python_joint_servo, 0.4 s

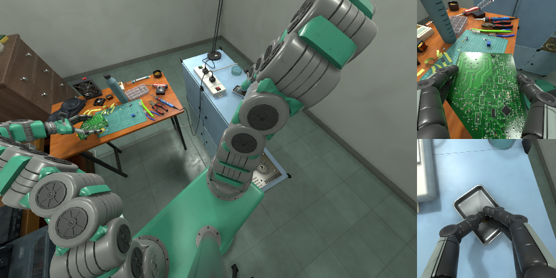R joints 65 6 11 34 -24 0 60, 339 -682 877, 44 -32 -84, -43 -89 12, 0, tips 0 -11 145, 12 2 144, -12 12 147. L joints -23 25 25 6 37 33 -26, 769 92 845, 0 -81 -58, -100 1 -1, 102, tips 0 61 146, 12 -56 146, -12 -59 146. Camera -3 -46 1474, 36 -35 -87, -70 -71 0
right.servo_j([1.139, 0.107, 0.192, 0.585, -0.415, 0.000, 1.054])
right.gripper.move(0.000)
right.move_thumb(0.000, -0.011, 0.145)
right.move_index(0.012, 0.002, 0.144)
right.move_middle(-0.012, 0.012, 0.147)
left.servo_j([-0.408, 0.433, 0.437, 0.109, 0.647, 0.575, -0.452])
left.gripper.move(0.102)
left.move_thumb(0.000, 0.061, 0.146)
left.move_index(0.012, -0.056, 0.146)
left.move_middle(-0.012, -0.059, 0.146)

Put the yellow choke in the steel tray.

right.gripper.move(0.011)
right.move_thumb(0.000, -0.018, 0.145)
right.move_index(0.012, 0.011, 0.145)
right.move_middle(-0.012, 0.018, 0.147)
left.gripper.move(0.087)
left.move_thumb(0.000, 0.026, 0.145)
left.move_index(0.012, -0.037, 0.147)
left.move_middle(-0.012, -0.025, 0.148)
